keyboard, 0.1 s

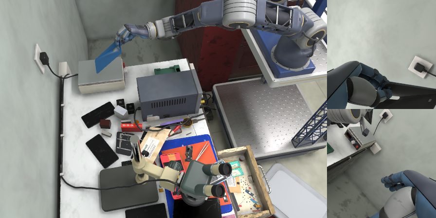R 100 735 1092, 0 100 0, -98 0 -18, 81, tips 13 -10 103, 18 89 104, 3 90 105, -11 90 102. L -171 749 783, -74 50 -45, 52 85 9, 0, tips 12 -35 104, 20 -45 104, 4 -44 105, -9 -36 47. Camera 1759, 0 84 54, 100 0 0

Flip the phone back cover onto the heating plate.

L> a7 f14 w12 i1 q1 j3
